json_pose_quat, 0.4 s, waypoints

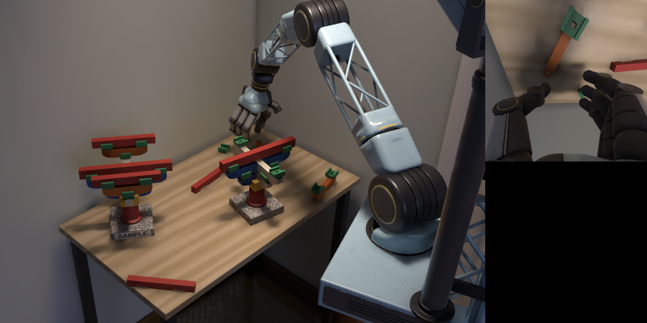R 702 -517 87, 16 4 -99, 30 95 8, 56, tips 0 -41 176, 30 39 178, 0 39 178, -30 39 178. Camera -102 1186 1226, 36 -74 -56, -89 -45 1
{"arm": {"position": [0.702, -0.517, 0.087], "rotation": [0.075, 0.154, 0.985, 0.031], "gripper": 0.056, "thumb": [0.000, -0.041, 0.176], "index": [0.030, 0.039, 0.178], "middle": [0.000, 0.039, 0.178], "ring": [-0.030, 0.039, 0.178]}}

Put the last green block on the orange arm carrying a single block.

{"arm": {"position": [0.775, -0.490, 0.080], "rotation": [0.070, -0.035, 0.996, 0.038]}}
